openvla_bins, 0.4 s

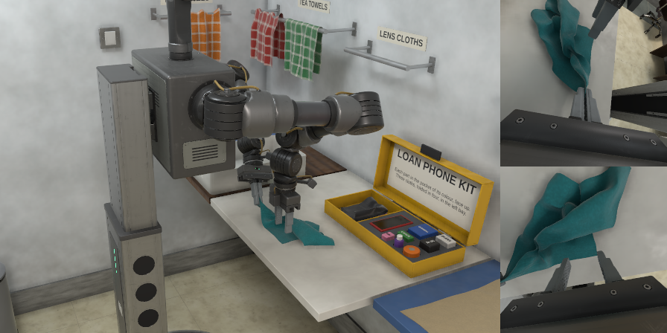R 102 178 1666, -1 92 40, 44 36 -82, 50. L 27 116 1805, 12 96 -27, -88 -3 -48, 2. Base. Camera 1648, 1 -92 -39

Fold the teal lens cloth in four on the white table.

123 148 139 128 128 128 116 128 128 128 128 128 128 13 128 128 128
